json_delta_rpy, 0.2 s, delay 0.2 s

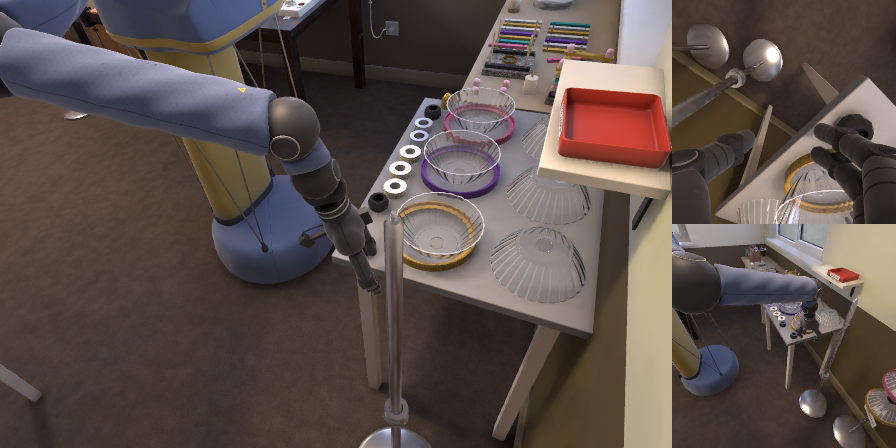R 801 -510 814, 22 17 -96, -65 76 -2, 67, tips 0 -46 176, 15 44 177, -15 44 178. Base. Camera 1082 -972 1500, -42 56 -71, 85 51 -10

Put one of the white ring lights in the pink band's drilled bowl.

{"arm": {"position": {"x": -9.2, "y": 36.3, "z": 29.5}, "rotation": {"roll": -1.5, "pitch": 1.5, "yaw": 4.9}}}
